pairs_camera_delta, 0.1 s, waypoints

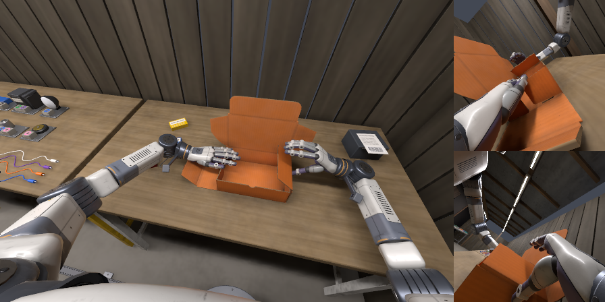R 215 38 594, -91 12 40, -37 -68 -64, 96, tips 15 -14 122, 21 106 124, 4 106 125, -13 107 122, -28 101 104. L -33 81 717, 58 64 51, -80 33 49, 25, tips 49 -105 74, 26 -139 103, 4 -153 102, -18 -145 97, -40 -124 85. Base. Camera 591, 0 -67 -74

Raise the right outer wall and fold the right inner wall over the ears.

R: position x=+2 y=+3 z=+6 rotation rx=-0.2 ry=+0.4 rz=-0.3 grip=-14 thumb thumb_x=+0 thumb_y=+17 thumb_z=+2 index index_x=+0 index_y=-15 index_z=+1 middle middle_x=+0 middle_y=-13 middle_z=+0 ring ring_x=+0 ring_y=-12 ring_z=+0 little little_x=+0 little_y=-11 little_z=+5 | L: position x=-1 y=+12 z=+9 rotation rx=-1.9 ry=-1.2 rz=+0.8 grip=+2 thumb thumb_x=+1 thumb_y=+1 thumb_z=+2 index index_x=+1 index_y=-5 index_z=-6 middle middle_x=+0 middle_y=+0 middle_z=+1 ring ring_x=+0 ring_y=+0 ring_z=+0 little little_x=-1 little_y=+8 little_z=+8 | base forward=+0 left=+0 turn_left=+0.0
